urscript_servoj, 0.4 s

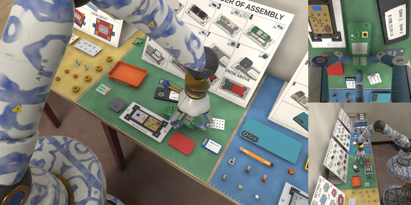R joints -13 44 -33 107 36 40 -17, 501 -97 16, 0 1 -100, 91 -41 0, 43, tips 0 -30 133, 26 15 133, -25 14 133. Torso joints 538. Base. Camera 141 -272 647, 44 39 -81, 65 -76 -1
servoj([-0.2207, 0.7680, -0.5716, 1.8646, 0.6330, 0.7002, -0.3040])
rq_move(178)
set_thumb([0.000, -0.030, 0.133])
set_index([0.026, 0.015, 0.133])
set_middle([-0.025, 0.014, 0.133])
set_torso([0.538])
set_base([0.000, 0.000, 0.0000])

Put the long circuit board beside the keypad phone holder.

servoj([-0.2180, 0.7698, -0.5681, 1.8666, 0.6370, 0.6910, -0.3081])
rq_move(204)
set_thumb([0.000, -0.025, 0.131])
set_index([0.021, 0.010, 0.130])
set_middle([-0.020, 0.011, 0.130])
